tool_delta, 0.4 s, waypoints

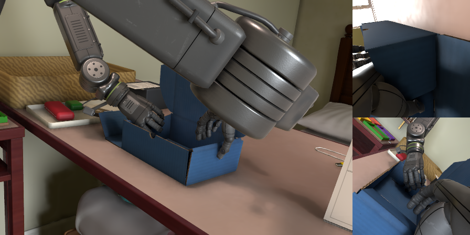R 95 254 727, -21 95 24, -62 -32 71, 49, tips 13 7 104, 18 69 106, 4 69 105, -10 69 102, -23 71 92. L -25 290 893, 63 60 50, -56 -10 83, 0, tips 17 -35 105, 24 -45 105, 4 -43 103, -10 -40 101, -23 -41 92. Base. Camera 1124, 3 27 96, 100 -10 0

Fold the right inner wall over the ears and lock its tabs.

R500502502500500500481t499512499i500500500m500500501r500500500l500500500 L499500501501500500500t500468482i492514493m500505497r500502499l500500500 B500500500
